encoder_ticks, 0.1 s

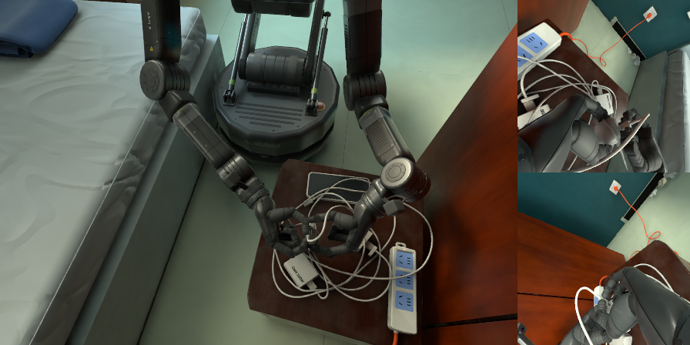R joints 75 -2 -70 54 55 -1 98, 687 223 526, 5 100 5, 92 -3 -40, 0, tips 21 37 106, 19 56 109, 6 45 63, -10 43 56, -22 42 51. L joints 49 13 14 82 51 -81 55, 668 227 490, 11 -94 -31, -69 -30 66, 37, tips 6 -17 124, 25 -67 126, 8 -71 126, -10 -42 56, -22 -42 51. Torso joints 17. Camera 887 205 1147, -47 -18 -87, -22 97 -8
2898,2029,1251,2667,2678,2042,3164,0,21,37,106,19,56,109,6,45,63,-10,43,56,-22,42,51,2609,2192,2202,2985,2632,1128,2669,37,6,-17,124,25,-67,126,8,-71,126,-10,-42,56,-22,-42,51,17

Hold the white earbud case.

2893,2028,1248,2664,2677,2043,3163,0,19,53,96,22,40,97,6,45,63,-10,43,56,-21,42,51,2614,2193,2203,2985,2635,1128,2669,22,19,-59,110,21,-46,119,6,-48,117,-10,-42,57,-21,-42,51,17
